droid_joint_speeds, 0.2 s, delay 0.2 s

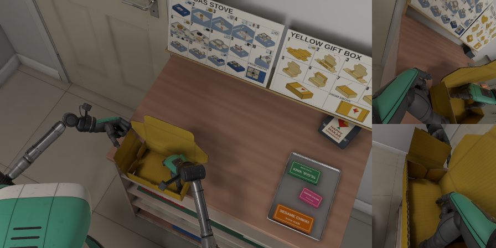R joints 38 33 -39 100 60 -70 -17, 488 -72 13, -8 4 -100, 54 84 -1, 69, tips 16 -9 123, 15 105 124, 6 44 75, -10 40 66, -22 39 60. L joints 25 38 -18 94 90 -58 37, 522 120 85, -22 -92 -33, -94 10 34, 70, tips 16 11 123, 15 -106 124, 6 -44 75, -10 -40 66, -22 -39 59. Torso joints 241. Base. Camera -6 -404 1437, 44 23 -87, 45 -89 -2

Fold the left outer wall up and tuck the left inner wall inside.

[0.00, 0.00, 0.00, 0.01, 0.00, 0.00, 0.01, 0.44, 0.000, 0.000, 0.000, 0.000, 0.000, 0.000, 0.000, 0.000, 0.000, 0.000, 0.000, 0.000, 0.000, 0.000, 0.000, -0.02, 0.03, -0.16, 0.31, -0.49, 0.20, 0.80, 0.30, -0.011, 0.001, -0.003, 0.000, 0.000, 0.000, 0.000, 0.000, 0.000, 0.000, 0.000, 0.000, 0.000, 0.000, 0.000, 0.000, 0.000, 0.000, 0.00]
